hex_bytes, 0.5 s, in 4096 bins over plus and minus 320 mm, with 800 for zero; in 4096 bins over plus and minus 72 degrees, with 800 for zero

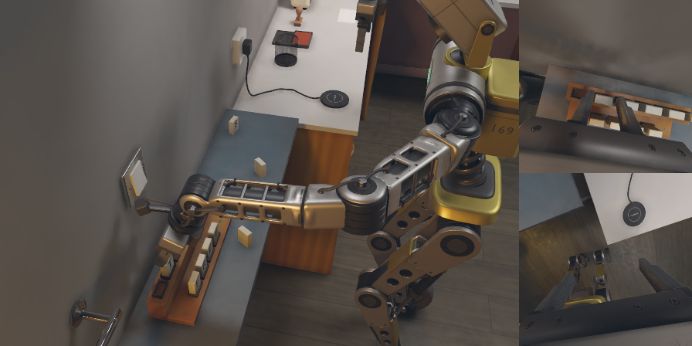R 295 702 1310, 0 100 0, 31 0 95, 110. L -194 854 670, -42 91 9, 21 0 98, 39. Camera 983, 0 68 73, 100 -1 0

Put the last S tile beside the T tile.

8008008008008008000007E893C6757F27FC816923
